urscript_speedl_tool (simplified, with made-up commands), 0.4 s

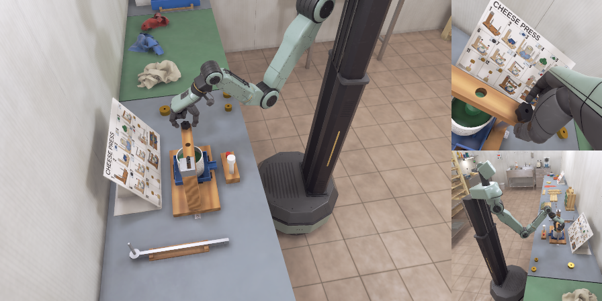R -192 911 941, 0 100 0, -100 -1 -7, 32, tips 19 21 148, 19 91 150, 8 53 87, -13 49 78. Base. Camera 1969, -2 75 66, 100 3 0

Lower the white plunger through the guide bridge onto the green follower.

speedl(in_tool([0.004, 0.000, -0.017, 0.02, -0.02, 0.07]), a=5)
rq_move(186)
set_thumb([0.000, 0.000, 0.000])
set_index([0.000, -0.003, 0.000])
set_middle([0.000, -0.001, 0.003])
set_ring([0.000, 0.000, 0.000])
set_base([0.000, 0.000, 0.000])
